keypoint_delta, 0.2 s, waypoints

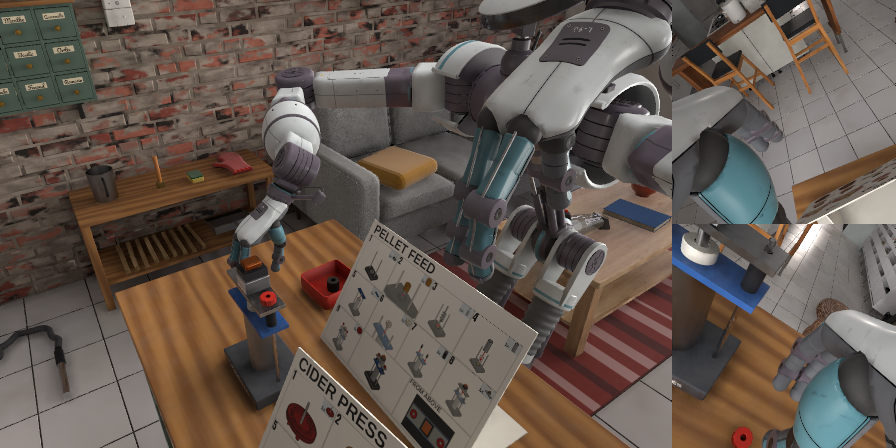R -188 657 920, 0 100 -1, -85 -1 -53, 41, tips 21 27 153, 34 89 154, 9 89 154. L 150 217 369, 0 100 0, 76 0 65, 119, tips 21 14 152, 30 -130 154, 6 -130 154. Base. Camera 793, -2 51 86, 100 3 0

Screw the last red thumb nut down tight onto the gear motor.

R500539500504500502496500498t500500500i500500500m500500500 L500500500 B500500500
